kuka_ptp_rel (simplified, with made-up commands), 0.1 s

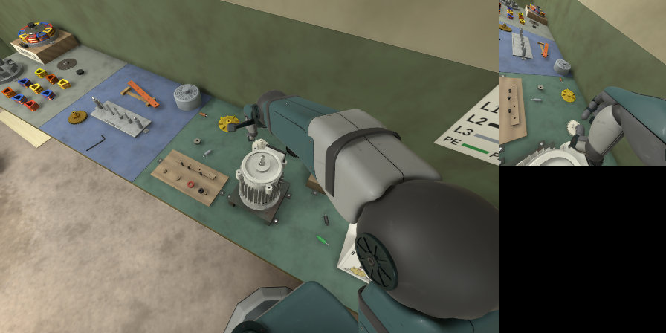R joints -74 30 92 21 10, 217 622 1071, -10 4 -99, 41 91 0, 5, tips 18 32 107, 18 61 108, 6 43 74. Torso joints 671. Base. Head 58 58. Camera -24 232 1609, 28 45 -85, 85 -53 0

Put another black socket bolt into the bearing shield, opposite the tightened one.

PTP_REL {A1 -1.58, A2 2.54, A3 -2.43, A4 0.02, A5 -1.21}
GRIP(5.3)
